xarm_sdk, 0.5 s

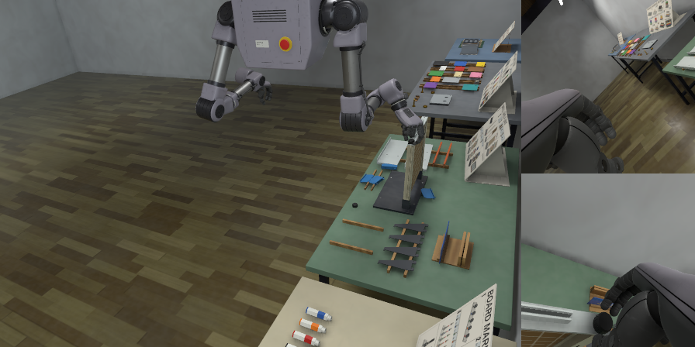R 298 -401 340, 0 0 -100, -42 -91 0, 32, tips 14 23 124, 23 70 125, 5 71 125, -12 42 59, -27 39 54. L 350 306 435, 26 10 -96, -96 12 -24, 25, tips 15 -27 124, 22 -67 125, 5 -66 125, -11 -40 66, -27 -38 59. Base. Camera -1293 -675 1095, 73 47 -49, 49 -87 -10
right.set_servo_cartesian([298.4, -400.8, 340.4, -179.9, 0.2, -24.9])
right.set_gripper_position(287)
right.move_thumb(14.3, 23.1, 124.0)
right.move_index(22.6, 70.2, 124.8)
right.move_middle(5.0, 70.8, 125.1)
right.move_ring(-11.6, 41.8, 59.0)
right.move_little(-27.4, 38.7, 53.6)
left.set_servo_cartesian([350.1, 305.7, 434.9, -165.8, 7.4, -95.1])
left.set_gripper_position(218)
left.move_thumb(15.2, -26.8, 124.0)
left.move_index(22.2, -66.7, 125.1)
left.move_middle(5.0, -66.2, 125.1)
left.move_ring(-11.3, -40.0, 65.7)
left.move_little(-27.1, -37.9, 59.2)
base.move(0.0, 0.0, 0.0)

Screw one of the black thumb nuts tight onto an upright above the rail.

right.set_servo_cartesian([297.8, -401.8, 340.2, -179.9, 0.3, 9.9])
right.set_gripper_position(307)
right.move_thumb(14.3, 22.2, 123.9)
right.move_index(23.0, 70.8, 124.8)
right.move_middle(5.0, 71.3, 125.1)
right.move_ring(-11.6, 40.6, 65.1)
right.move_little(-27.2, 37.3, 59.0)
left.set_servo_cartesian([350.2, 305.7, 434.7, -165.8, 7.4, -95.1])
left.set_gripper_position(220)
left.move_thumb(15.3, -26.6, 123.8)
left.move_index(22.3, -67.4, 125.0)
left.move_middle(5.0, -66.0, 125.2)
left.move_ring(-11.4, -39.9, 65.7)
left.move_little(-27.5, -38.2, 59.1)
base.move(-0.2, 0.0, 0.0)
